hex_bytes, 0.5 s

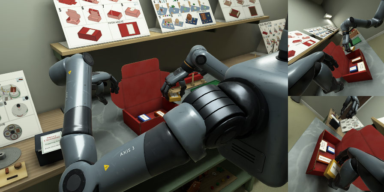R 118 449 946, -2 98 17, -99 0 -14, 50, tips 16 14 124, 27 80 125, 6 80 125, -13 42 57. L -151 352 770, 18 94 30, -50 35 -79, 45, tips 17 -16 124, 26 -78 125, 6 -78 125, -13 -40 67. Base. Camera 555, -2 42 91, 100 5 0

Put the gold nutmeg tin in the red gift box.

B3FD377A27368023B4A278168098018008008008008008007FD8167FA800800800800800800862800800800800800800800800800800800800800800800
